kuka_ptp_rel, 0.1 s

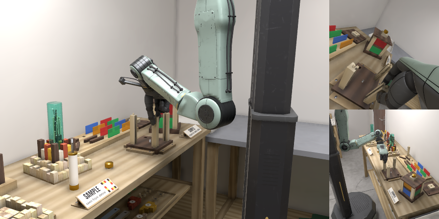R joints 31 -11 127 -39 -101 63, 297 -278 119, -2 -4 -100, -30 -95 4, 7, tips 20 36 148, 22 71 150, 8 54 76, -13 52 67. Torso joints 805. Base. Camera -4 1083 467, 19 -96 -21, -98 -19 1

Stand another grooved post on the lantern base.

PTP_REL {A1 -0.05, A2 -0.01, A3 -0.25, A4 0.01, A5 0.17, A6 0.20}
GRIP(0.0)
